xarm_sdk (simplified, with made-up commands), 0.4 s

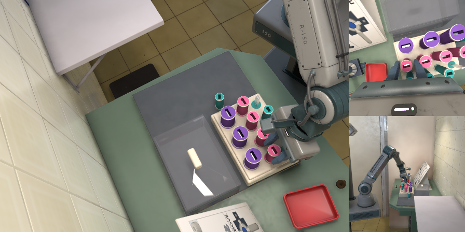R 517 209 110, 29 -17 -94, -50 -87 0, 37. Camera 781 285 874, -20 -37 -91, -70 70 -13
arm.set_servo_cartesian([517.2, 208.5, 109.5, 179.7, -19.5, -29.7])
arm.set_gripper_position(287)

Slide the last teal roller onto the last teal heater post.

arm.set_servo_cartesian([516.3, 208.6, 134.7, 179.8, -19.5, -29.7])
